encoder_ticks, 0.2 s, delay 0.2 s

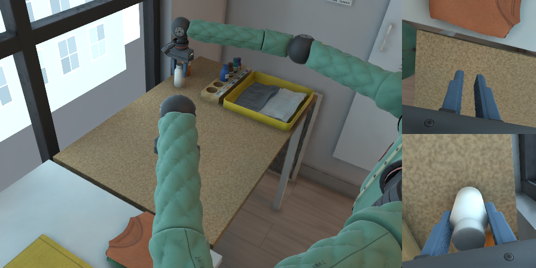R joints 87 29 -82 55 84 -93 115, 1035 -293 845, 0 1 -100, 100 0 0, 45. L joints 105 69 -95 124 100 -94 -34, 618 344 951, 0 0 -100, 100 0 0, 16. Torso joints 511. Base. Camera 225 941 1661, 38 -69 -62, -85 -52 6
3032,2382,1118,2676,3004,989,3359,45,3247,2829,969,3458,3182,975,1658,16,511,0,0,2048

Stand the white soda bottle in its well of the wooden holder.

3044,2384,1124,2682,3001,976,3363,40,3247,2829,969,3458,3182,975,1658,16,511,0,0,2048
